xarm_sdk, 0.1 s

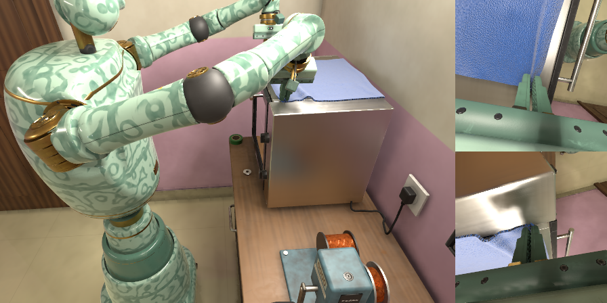R 553 4 1198, -3 42 -91, -100 1 3, 3. L 555 299 1197, -2 -26 -96, -100 1 2, 6. Camera 371 -726 1557, 1 80 -60, 100 -5 -4
right.set_servo_cartesian([552.6, 3.7, 1197.9, 178.0, 24.6, -91.2])
right.set_gripper_position(25)
left.set_servo_cartesian([555.1, 299.3, 1197.2, 178.8, -15.2, -90.3])
left.set_gripper_position(46)

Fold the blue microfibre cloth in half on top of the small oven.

right.set_servo_cartesian([553.0, 3.3, 1202.4, 179.3, 24.8, -90.9])
right.set_gripper_position(0)
left.set_servo_cartesian([556.1, 299.8, 1202.1, 180.0, -15.0, -90.6])
left.set_gripper_position(56)
